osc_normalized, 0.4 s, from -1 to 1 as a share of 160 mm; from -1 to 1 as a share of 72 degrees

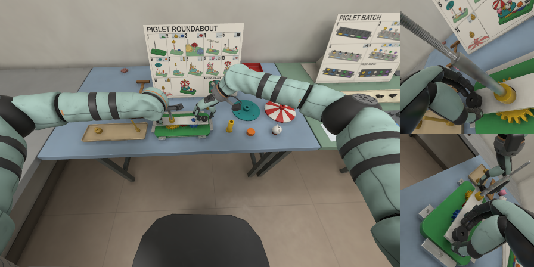R 549 -9 56, 0 0 -100, -4 100 0, 31, tips 12 18 104, 21 61 105, 5 61 105. L 538 180 55, 0 0 -100, -85 -53 0, 30, tips 13 -18 104, 21 -61 106, 6 -61 105. Base. Head 1 46. Camera 171 2 517, 54 1 -84, 2 -100 0

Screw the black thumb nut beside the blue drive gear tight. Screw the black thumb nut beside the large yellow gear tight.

[-0.001, 0.001, -0.005, 0.000, 0.005, -0.094, 0.54, 0.001, 0.025, 0.000, -0.001, -0.017, 0.000, 0.000, -0.025, 0.000, 0.002, 0.002, 0.002, 0.000, 0.004, -0.087, 0.48, 0.000, -0.016, 0.000, -0.002, 0.010, -0.001, 0.000, 0.023, 0.000, 0.000, 0.000, 0.000, 0.000, 0.000]
